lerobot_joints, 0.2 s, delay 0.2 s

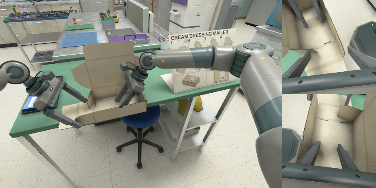R joints 92 40 -99 102 -72 52 -33, 613 -70 19, 2 56 -83, 100 -4 0, 59. L joints 89 43 -91 101 -67 63 -52, 593 94 44, -7 -56 -83, -97 23 -7, 126. Torso joints 605. Base. Camera 133 -26 490, 72 -23 -65, -31 -95 0
{"right_j1.pos": 92.1, "right_j2.pos": 40.4, "right_j3.pos": -98.7, "right_j4.pos": 102.0, "right_j5.pos": -71.9, "right_j6.pos": 52.4, "right_j7.pos": -33.2, "right_grip.pos": 46, "left_j1.pos": 89.3, "left_j2.pos": 43.0, "left_j3.pos": -90.9, "left_j4.pos": 101.3, "left_j5.pos": -67.2, "left_j6.pos": 62.9, "left_j7.pos": -52.1, "left_grip.pos": 98, "t1.pos": 605.4, "forward.pos": 0.0, "left.pos": 0.0, "turn_left.pos": 0.0}

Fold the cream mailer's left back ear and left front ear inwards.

{"right_j1.pos": 91.6, "right_j2.pos": 40.0, "right_j3.pos": -99.3, "right_j4.pos": 101.6, "right_j5.pos": -72.7, "right_j6.pos": 52.1, "right_j7.pos": -33.2, "right_grip.pos": 46, "left_j1.pos": 89.5, "left_j2.pos": 43.4, "left_j3.pos": -91.4, "left_j4.pos": 102.2, "left_j5.pos": -72.8, "left_j6.pos": 57.0, "left_j7.pos": -44.5, "left_grip.pos": 65, "t1.pos": 604.7, "forward.pos": 0.0, "left.pos": -0.2, "turn_left.pos": 0.0}
